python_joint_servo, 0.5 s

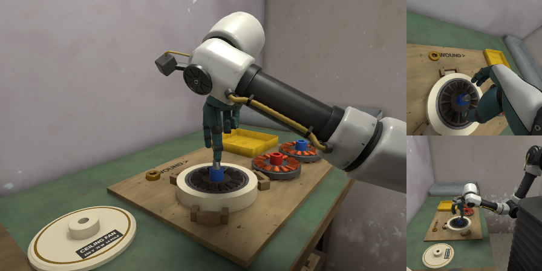R joints 9 5 107 -26 -95 52, 433 -344 118, 1 0 -100, 52 -85 0, 61, tips 15 9 124, 23 85 126, 6 85 125, -10 40 66, -21 39 60. Torso joints 455. Base. Camera 231 122 295, 42 -86 -29, -90 -43 -3
arm.servo_j([0.162, 0.095, 1.870, -0.449, -1.652, 0.902])
arm.gripper.move(0.061)
arm.move_thumb(0.015, 0.009, 0.124)
arm.move_index(0.023, 0.085, 0.126)
arm.move_middle(0.006, 0.085, 0.125)
arm.move_ring(-0.010, 0.040, 0.066)
arm.move_little(-0.021, 0.039, 0.060)
torso.move(0.455)
base.move(0.000, 0.000, 0.000)

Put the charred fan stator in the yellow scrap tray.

arm.servo_j([0.151, 0.101, 1.852, -0.452, -1.644, 0.934])
arm.gripper.move(0.054)
arm.move_thumb(0.015, 0.014, 0.124)
arm.move_index(0.023, 0.076, 0.126)
arm.move_middle(0.006, 0.080, 0.125)
arm.move_ring(-0.010, 0.040, 0.065)
